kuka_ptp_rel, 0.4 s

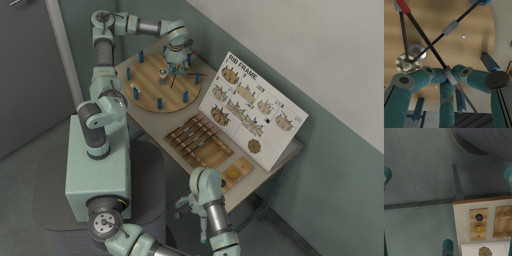R joints 93 35 -71 135 -120 128 147, 327 -131 225, 0 0 -100, 0 100 0, 142, tips 0 -82 147, 71 41 147, -71 41 147. L joints 62 100 -67 107 -118 100 -42, 295 573 128, 0 -1 -100, 95 -33 0, 6, tips 0 14 146, 7 -6 144, -7 -6 144. Torso joints 325. Base. Camera 189 -698 1592, 9 55 -83, 100 -9 4

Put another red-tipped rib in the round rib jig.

R: PTP_REL {A1 0.00, A2 0.06, A3 0.01, A4 -0.02, A5 0.02, A6 -0.01, A7 -0.07}
L: PTP_REL {A1 2.02, A2 0.85, A3 -5.99, A4 -18.48, A5 3.99, A6 -3.51, A7 -10.24}
L: GRIP(0.0)
